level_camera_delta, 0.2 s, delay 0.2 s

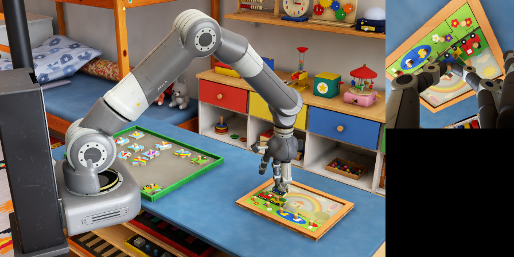R 271 761 1323, 0 100 0, -15 0 99, 6, tips 0 -17 175, 30 101 174, 0 12 178, -30 102 174. Base. Camera 845, -1 39 92, 100 2 0

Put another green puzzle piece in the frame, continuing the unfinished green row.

R534519481500512499494t500511496i500500500m500483493r500506496
